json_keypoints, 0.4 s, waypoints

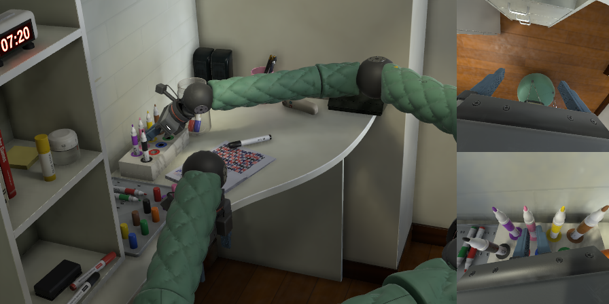R 1078 -284 836, 77 19 -60, 29 -96 6, 15. L 613 187 866, 0 0 -100, 0 -100 0, 110. Base. Camera 9 1191 1768, 42 -77 -49, -89 -45 -7
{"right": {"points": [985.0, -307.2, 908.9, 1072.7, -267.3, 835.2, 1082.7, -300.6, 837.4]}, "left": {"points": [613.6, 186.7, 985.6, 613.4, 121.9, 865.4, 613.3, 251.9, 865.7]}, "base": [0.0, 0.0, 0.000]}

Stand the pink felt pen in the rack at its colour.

{"right": {"points": [984.9, -306.4, 909.1, 1070.8, -260.1, 834.9, 1084.7, -307.8, 838.0]}, "left": {"points": [613.4, 186.6, 985.7, 613.2, 121.8, 865.6, 613.1, 251.8, 865.8]}}
